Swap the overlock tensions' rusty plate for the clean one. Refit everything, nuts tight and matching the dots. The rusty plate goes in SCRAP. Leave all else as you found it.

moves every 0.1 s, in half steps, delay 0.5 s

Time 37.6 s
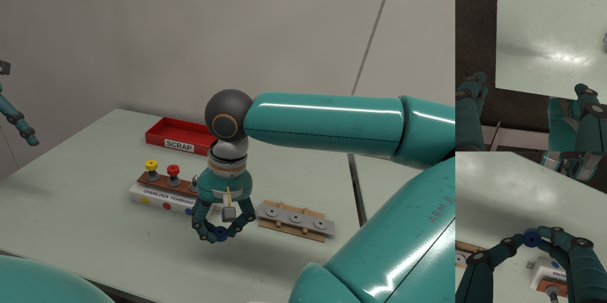C533 R504606330501600500400501507017t500482644i512516645m488516646e574540306 L388577366501600501599500485126t500575645i512426647m488426647e331535318

R500502500500500500500
hold
Rt500508498i500494499m500493498
Rt500503499i500498499m500498499
R500500500500498500500t500499500i500501500m500501500
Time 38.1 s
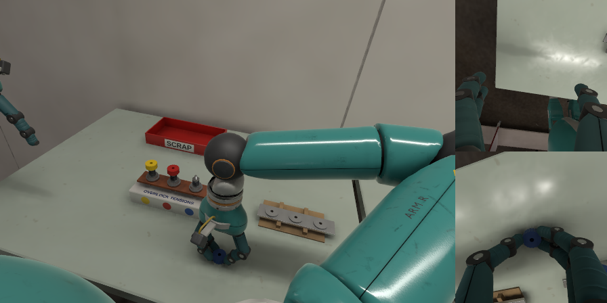C533 R504618329500600500412500548017t500481644i512516645m488516646e574544309 L388577366501600501599500485126t500575645i512426647m488426647e331535318

Rt500498500i500502500m500502500
R500498500t500497500i500503500m500503500
R500496500t500497500i500504500m500504500
R498490501500502500500t500497500
R500472500500520500500i500504500m500505500e502480490
R500454500500542500500e498468486
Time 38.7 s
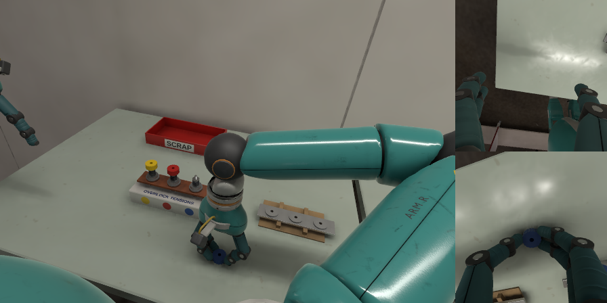C533 R504618329500600500412500547021t500480645i512517645m488517646e574544309 L388577366501600501599500485126t500575645i512426647m488426647e331535318

R500430500500566500500t500499501i500503501
R498412501500584500500
R492410509498594501500m500501501
R486420520498600501500t500499500e479458497
R472444541499600498500e465460520
